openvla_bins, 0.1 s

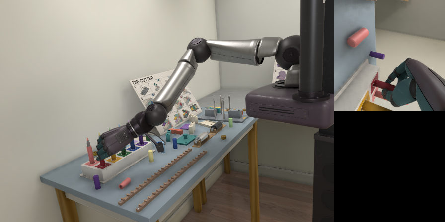R -224 157 877, -67 49 55, -49 26 -83, 4, tips 16 33 124, 16 60 125, 7 45 63, -11 43 56, -22 42 51. Base. Camera 420, -11 -96 -25

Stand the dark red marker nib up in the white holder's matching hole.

128 128 128 128 128 128 0 127 124 129 128 132 129 128 128 128 128 128 128 128 128 128 128 128 128
